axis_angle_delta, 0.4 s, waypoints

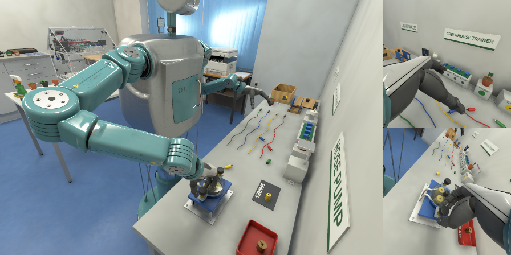R 392 -288 110, 0 -1 -100, 34 94 -1, 33, tips 15 23 124, 24 71 125, 6 71 126. L 395 343 202, 66 -40 -63, -59 -80 -11, 96, tips 15 12 123, 21 -106 124, 4 -106 125. Base. Camera 572 -658 575, -46 74 -49, 83 55 4

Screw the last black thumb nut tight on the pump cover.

right position: 0.1 0.2 0.1; rotation: 0.01 0.00 1.00 50.3; gripper: 3.4; thumb: 0.0 0.0 0.0; middle: 0.0 0.0 0.0
left position: 0.0 0.0 0.0
base: 0.0 0.0 0.0
